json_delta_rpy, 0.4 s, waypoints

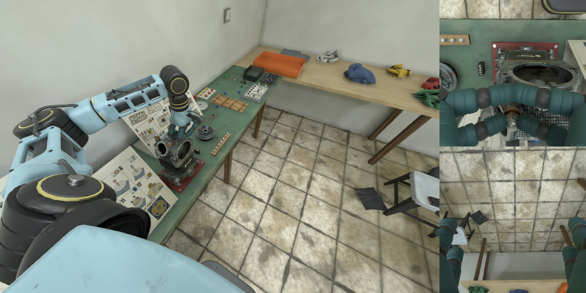R 419 -340 1137, 34 0 -94, 0 100 0, 112, tips 19 -66 131, 19 66 131, -19 66 131, -19 -66 131. L 431 382 1021, 0 0 -100, -100 -1 0, 0, tips 19 5 104, 19 -4 103, -19 -12 109, -19 11 108. Base. Head 31 49. Camera 120 41 1465, 56 34 -75, 52 -85 0

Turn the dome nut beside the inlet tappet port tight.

{"right": {"position": {"x": -0.2, "y": -0.3, "z": 0.0}, "thumb": {"thumb_x": 0.0, "thumb_y": 0.2, "thumb_z": 0.1}, "index": {"index_x": 0.0, "index_y": -0.3, "index_z": 0.1}, "middle": {"middle_x": 0.0, "middle_y": -0.3, "middle_z": 0.1}, "ring": {"ring_x": 0.0, "ring_y": 0.3, "ring_z": 0.1}}, "left": {"position": {"x": -2.9, "y": 0.1, "z": 0.5}, "rotation": {"roll": 0.0, "pitch": 0.0, "yaw": -9.1}, "thumb": {"thumb_x": 0.0, "thumb_y": -0.9, "thumb_z": -0.9}, "index": {"index_x": 0.0, "index_y": 3.2, "index_z": -3.1}, "middle": {"middle_x": 0.0, "middle_y": 13.0, "middle_z": -11.0}, "ring": {"ring_x": 0.0, "ring_y": -13.0, "ring_z": -10.0}}, "base": {"forward": 0.0, "left": 0.1, "turn_left": 0.0}}
